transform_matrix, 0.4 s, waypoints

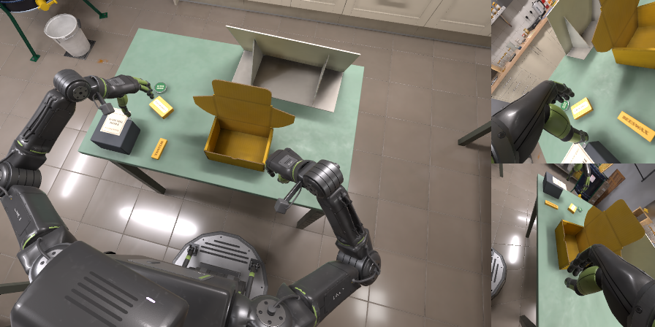R 400 -178 163, 0 0 -100, 57 82 0, 10, tips 15 34 125, 21 59 125, 4 59 126, -13 60 121, -27 62 109. L 544 315 156, 0 0 -100, -87 49 0, 81, tips 15 2 125, 21 -94 126, 4 -95 125, -12 -96 122, -27 -96 106. Base. Camera 165 -174 909, 32 12 -94, 24 -97 -4
right matrix: -0.823 0.567 -0.001 0.400 0.567 0.823 -0.001 -0.178 0.000 -0.002 -1.000 0.163; gripper: 0.010; thumb: 0.015 0.034 0.125; index: 0.021 0.059 0.125; middle: 0.004 0.059 0.126; ring: -0.013 0.060 0.121; little: -0.027 0.062 0.109
left matrix: -0.491 -0.871 0.002 0.544 -0.871 0.491 0.004 0.315 -0.005 0.000 -1.000 0.156; gripper: 0.081; thumb: 0.015 0.002 0.125; index: 0.021 -0.094 0.126; middle: 0.004 -0.095 0.125; ring: -0.012 -0.096 0.122; little: -0.027 -0.096 0.106
base: 0.000 0.000 0.000

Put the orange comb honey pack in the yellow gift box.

right matrix: -0.823 0.567 0.000 0.399 0.567 0.823 0.001 -0.177 0.000 0.001 -1.000 0.163
left matrix: -0.499 -0.867 -0.002 0.621 -0.867 0.499 0.002 0.310 0.000 0.003 -1.000 0.094; thumb: 0.015 0.002 0.124; index: 0.021 -0.094 0.125; ring: -0.012 -0.095 0.122; little: -0.027 -0.095 0.107
